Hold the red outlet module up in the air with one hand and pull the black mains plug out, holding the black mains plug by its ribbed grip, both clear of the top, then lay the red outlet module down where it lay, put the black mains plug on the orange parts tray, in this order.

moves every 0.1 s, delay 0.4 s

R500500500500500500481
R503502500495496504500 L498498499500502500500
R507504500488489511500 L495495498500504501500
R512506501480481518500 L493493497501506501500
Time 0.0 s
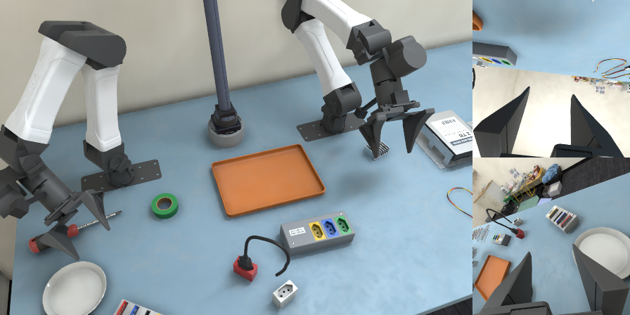C548 R434665341568554450428535440075 L591666395514561422598500518075

R518509503474475523500 L491491497501508501500
R522510504470471527500 L490490497501508501500
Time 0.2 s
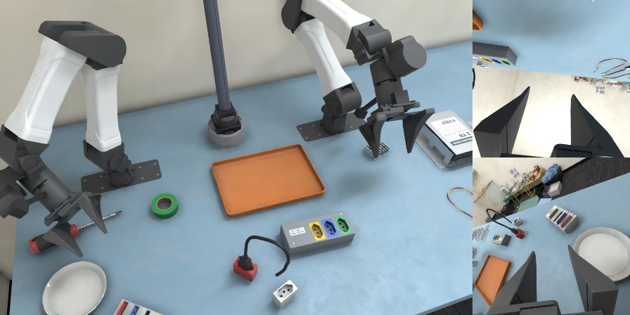C548 R434665341568554450428535440056 L591666395514561422598500518075

R524509505466469530500 L489489497501509501500
R525509505465468532500 L488490497501509502500
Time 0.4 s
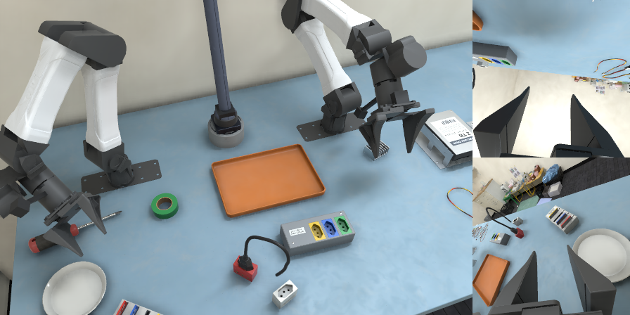C548 R435665341568554450429531437056 L591666395513561422598501517075

R524508505464469533500 L487491497502509502500
R523507504464469533500 L487491496502509502500
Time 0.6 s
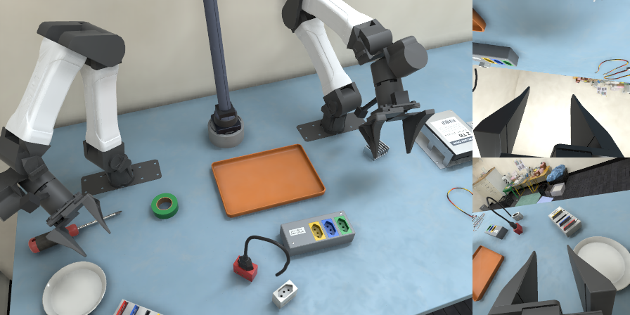C548 R438665341568554451434518427056 L590666394511562422599501515075

R523507503464470532500 L486490496501509502500
R522508503465471531500 L486489497501509502500
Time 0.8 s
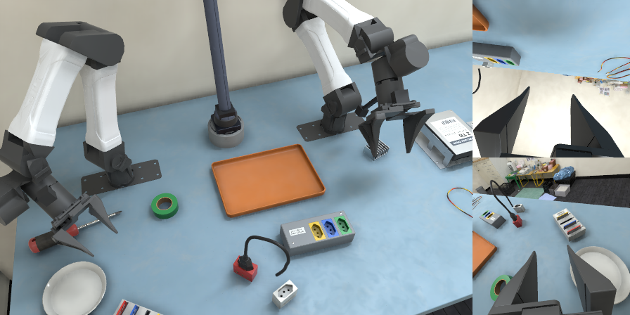C548 R441665342569555453444500417056 L589665394509562422599501513075

R522509502465471531500 L487489497501509503500
R522509502465471531500 L487489497501509503500
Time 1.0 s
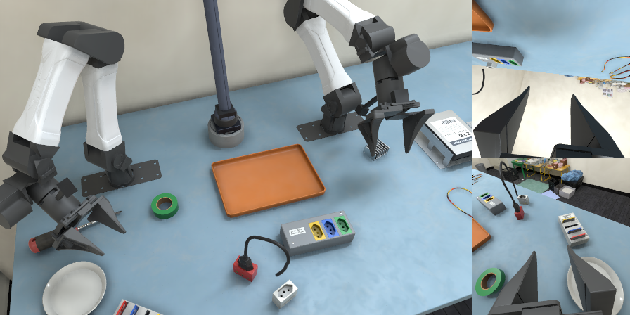C548 R445666342569556454457480412056 L588664394506563422599502510075

R521509501465471531500 L487489497501509503500
R520508500464471531500 L486490497500509502500
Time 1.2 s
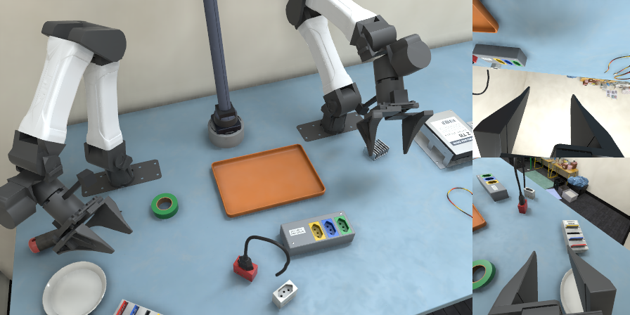C548 R449666343568558455473462412056 L587664393503563423600503507075

R519505498463471531500 L486490497501509502500
R518501496461471530500 L486490497501509503500
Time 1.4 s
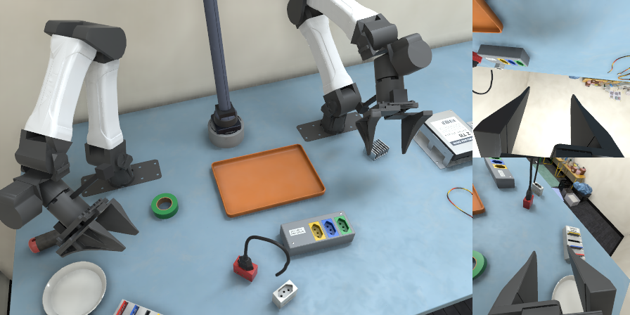C548 R453666344567559455490447416056 L585663393501564423600504505075

R518497493460471530500 L487489497500508503500
R518495492460471529500 L487488497500508503500
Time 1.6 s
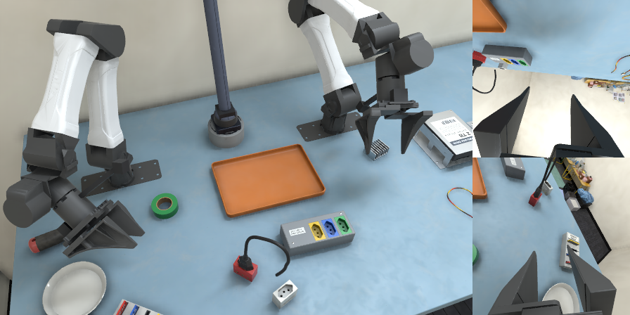C548 R457666344566560455509435425056 L584662392498564423600505502075

R519494491460471529500 L486489497500508503500
R519493490460470528500 L486489497500509503500
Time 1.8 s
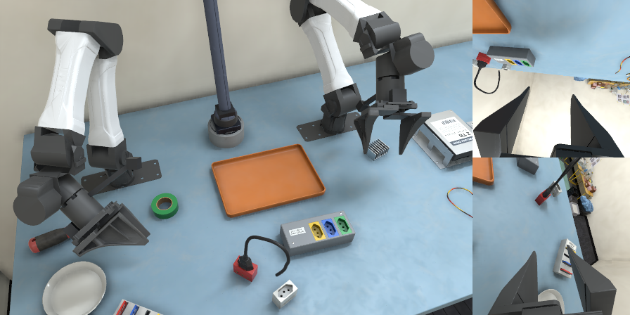C548 R460667345565561456526426438056 L583661392495565424600506499075

R519493489459470528500 L486489496500509502500
R518493489459470527500 L486490497500509502500
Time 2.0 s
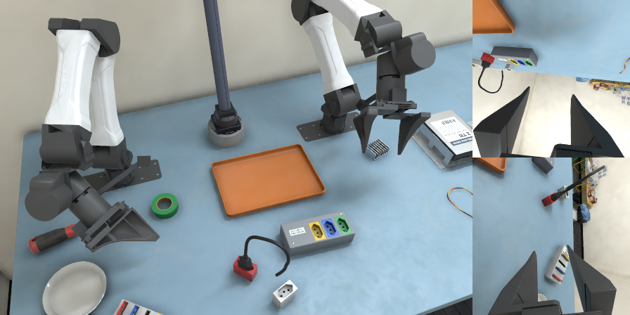C548 R464668346565562455543422454056 L582660392493565424600508497075

R518493489459470527500 L486490497501509503500
R519494488460470526500 L486489498501508503500
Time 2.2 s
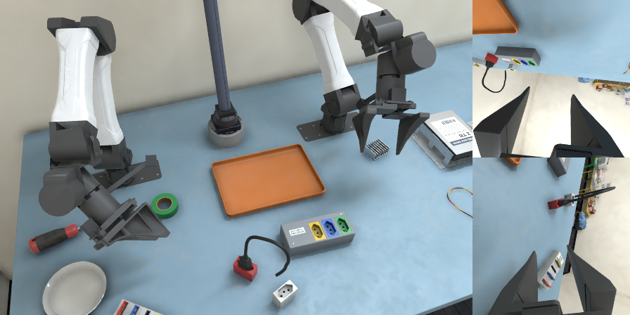C548 R467668347565562456557422473056 L580660391490565425599509494075

R520496487461469526500 L486489498501508503500
R521496486461469526500 L486488498500508503500
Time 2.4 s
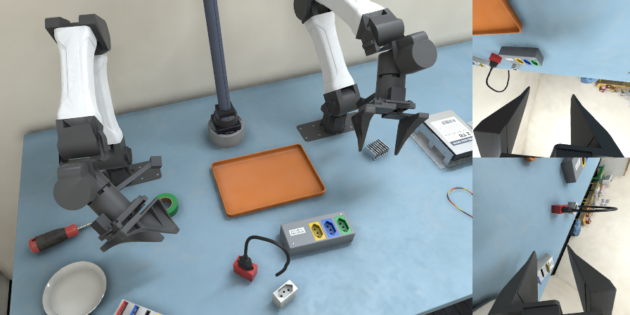C548 R471668347564562456567426494056 L579659391487565425599510492075

R522496486462469526500 L486489498500508503500
R523496487462470525500 L487489498500508503500
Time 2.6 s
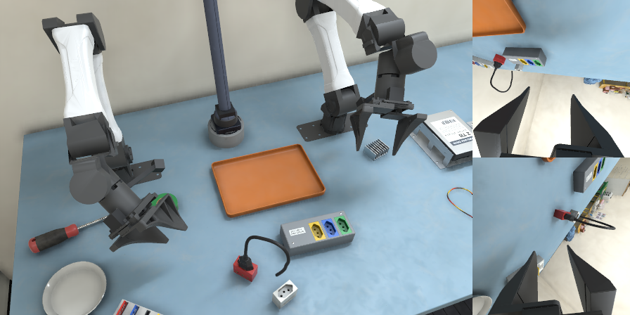C548 R474669348564563456574434515056 L578658391484565426599511489075

R525494487462470524500 L487489498500508503500
R526492487465472521500 L486489498500509503500
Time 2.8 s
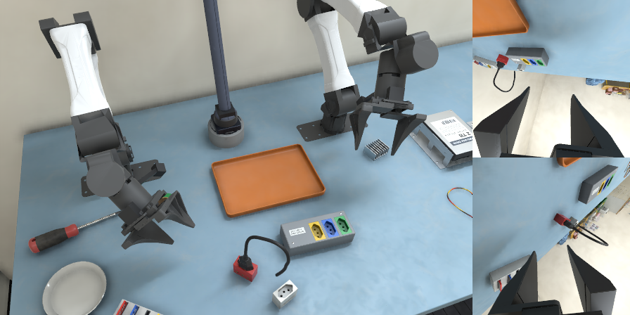C548 R477669349565563456576446535056 L577657390482566427598512487075

R525492487468475518500 L487489498500509503500
R523493487474480513500 L487489498
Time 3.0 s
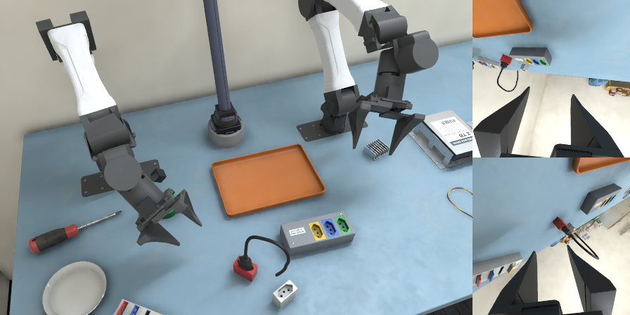C548 R481670349565563457574460554056 L575657390479566427598513484075

R520495488480485509500 L489490497500507502500
R516496489 L490491498500506502500
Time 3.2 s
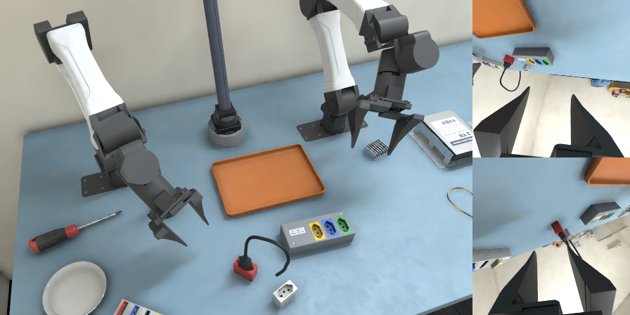C548 R484670349564564458570472565056 L574656390478566428597514483075

R512496491492495503500 L491492498
R509495492
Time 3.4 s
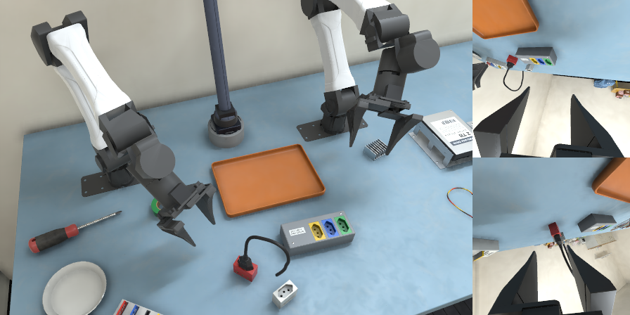C548 R488671349565564458560491579056 L573655389474566429597516479075

hold
hold
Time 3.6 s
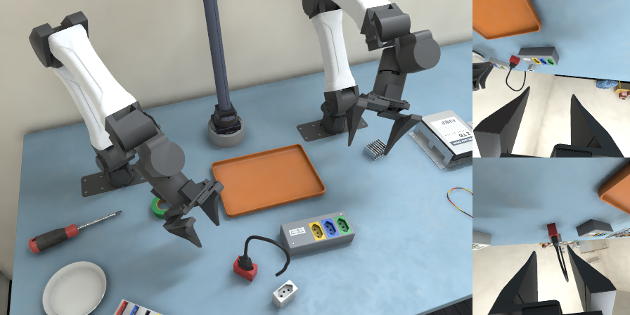C548 R490672349565564458555499584056 L572654389472566430596516477075

L496493499499503500500
hold
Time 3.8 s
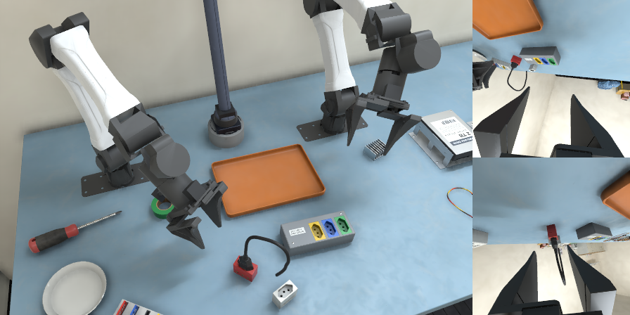C548 R491673349564565459553502585056 L571654389471566430596517477075

hold
R514494490496499497500
R525498484495499494500
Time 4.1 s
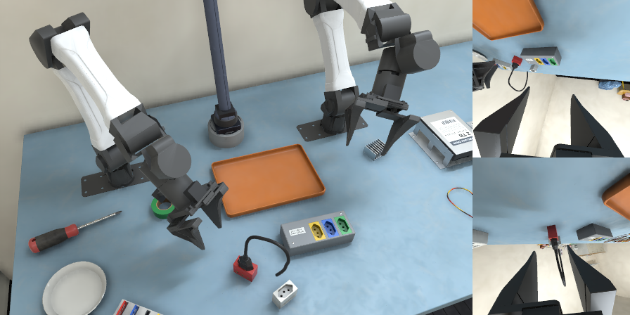C548 R491673349564565458553503585056 L571654389471566431596517476075

R536505477495499492500
R543512473
R541513474
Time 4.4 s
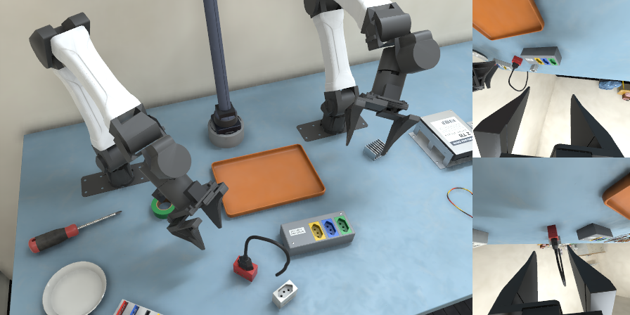C548 R491673349564565458553503585056 L571654389471566431596517476075

R534510478496500495500
R525504484497501496500
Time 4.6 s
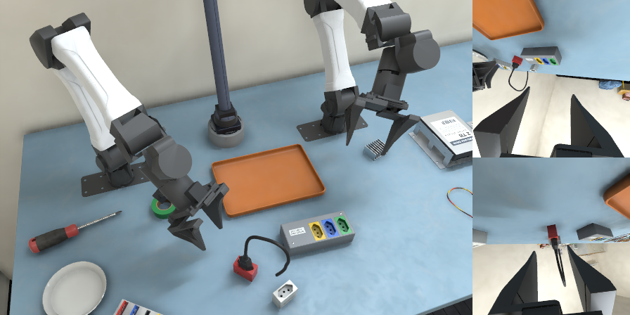C548 R492673348564564458552503585056 L571654389471566431596517476075

R516498488497501497500
R511494492
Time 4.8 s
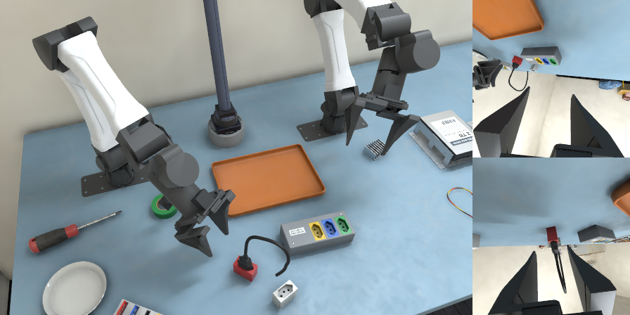C548 R496677346565564459552502586056 L571654389471566431595517476075

R509493494498501498500
hold
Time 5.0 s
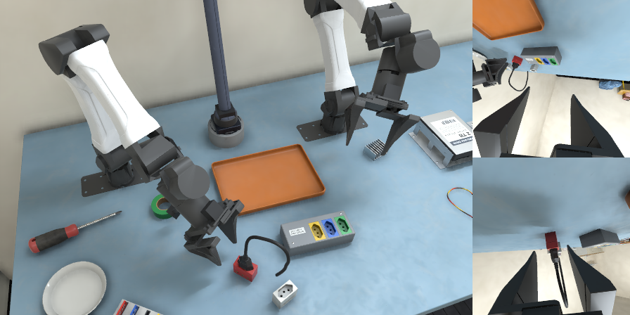C548 R499681345565564460551502586056 L571654389471566431595517476075

hold
R512496492498501497488
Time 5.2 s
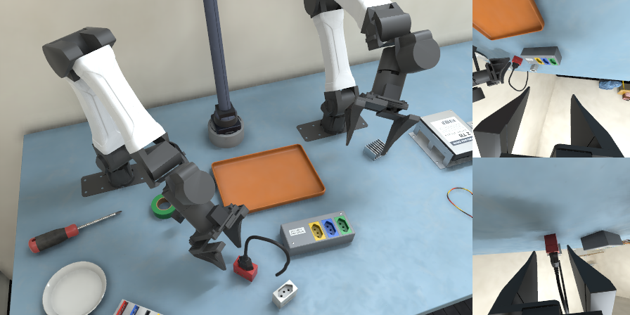C548 R502683343566564460551502586056 L571654389471566431595517476075

R516499490
R519503488
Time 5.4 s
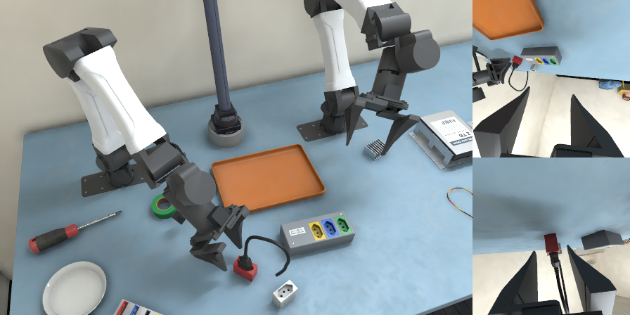C548 R502683343566564459551502586056 L571654389471566431595517476075

R521504487
R520503488
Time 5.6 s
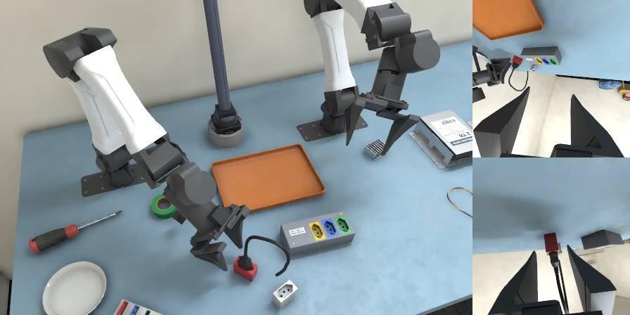C548 R502683343566563459551502586055 L571654389471566431595517476075

R518501489498501497500
R514498491
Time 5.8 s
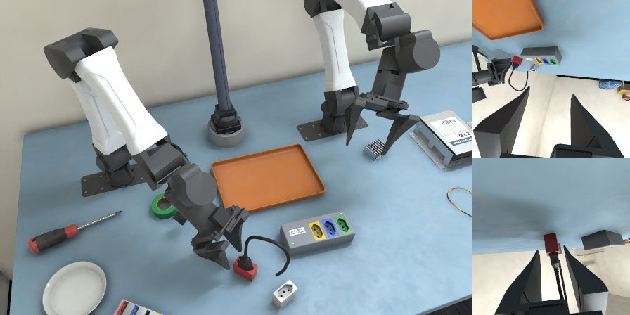C548 R502683343566563459551502586044 L571654389471566431595517476075

R512496493499502498470 L496494499500503501475
L490492500501507502500
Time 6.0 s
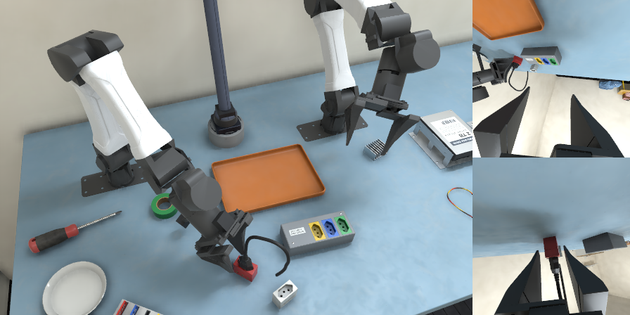C548 R504686342566564460551502586044 L571654389471566431595517476075

R509494494498501498460 L484489501502511504500
R508495495499501498476 L476485501502516506500
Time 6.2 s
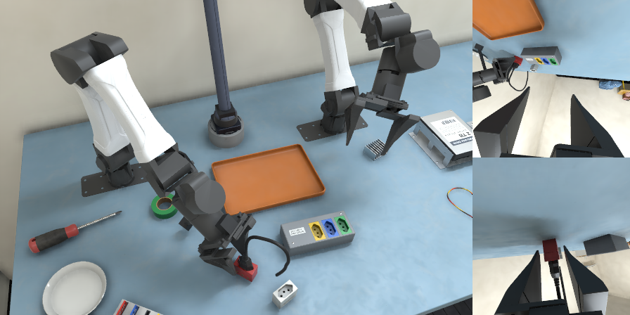C548 R505687341566564460551502586044 L571654389471566431595517476075

R506494497 L470483501503519508500
R502486505504499500500 L466481500503521509500
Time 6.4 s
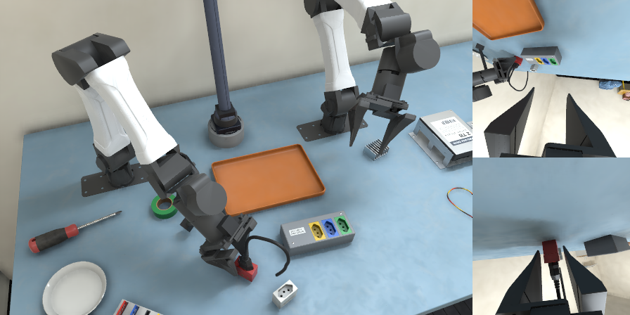C548 R506688341566564460551502586031 L571654389470566431595517476051

R498476516508497501500 L463480499503522510500
R496460525512494499500 L462478499503522510500
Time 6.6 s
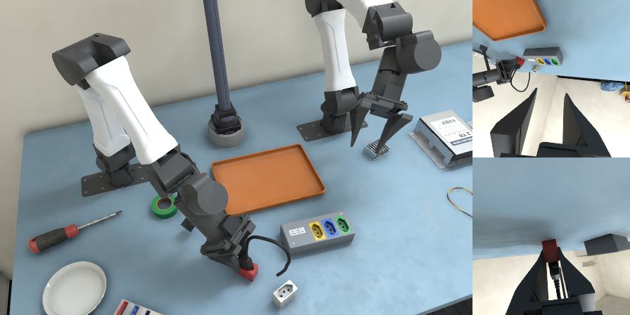C548 R507687341566564460551502586024 L570653388468566433594519473050

R496443534515491495500 L461477500503522510500
R501429542516488489500 L462477500503522510500
